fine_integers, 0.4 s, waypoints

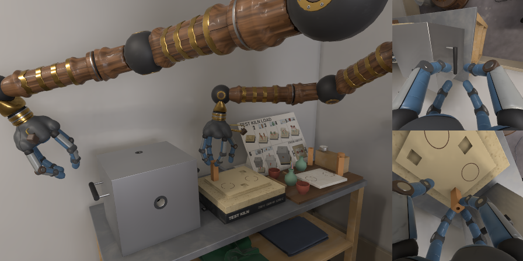R 738 44 178, 1 15 -99, 2 99 15, 93, tips 0 -85 179, 20 0 180, 0 28 179, -20 0 180. L 718 604 299, 0 -46 -89, -71 63 -32, 47, tips 0 34 179, 34 0 178, 0 -34 178, -34 0 178. Base. Camera -170 613 600, 85 -46 -26, -49 -87 -5
73785,4398,17818,402,31198,2369,9265,0,-8462,17857,1987,18,17966,1,2763,17908,-1978,21,17964,71766,60359,29922,11137,-26675,6438,4745,0,3354,17879,3353,1,17841,-1,-3352,17841,-3353,1,17842,0,0,0

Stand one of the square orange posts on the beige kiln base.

73825,4414,17555,409,31183,2376,9268,0,-8467,17854,2586,25,17965,1,2755,17912,-2578,27,17963,71798,60382,29900,11143,-26679,6417,4795,0,3351,17883,3368,1,17840,-1,-3367,17839,-3367,1,17840,-5,2,1
